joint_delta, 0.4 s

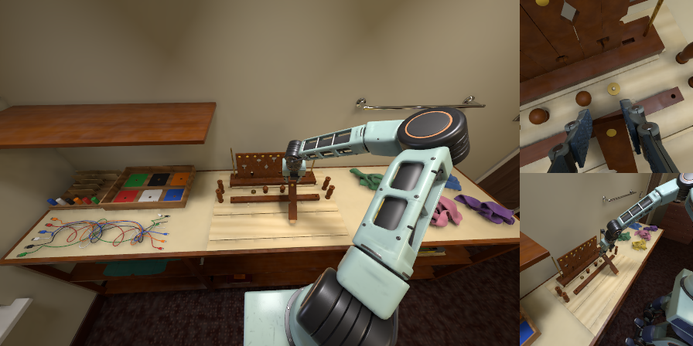R joints 47 58 60 111 85 -49 73, 592 -59 173, 38 -15 -91, -13 -99 11, 40. Torso joints 454. Base. Camera 1 132 813, 71 -3 -70, -4 -100 0

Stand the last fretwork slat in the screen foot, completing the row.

R613465532642077486846491 B500500500
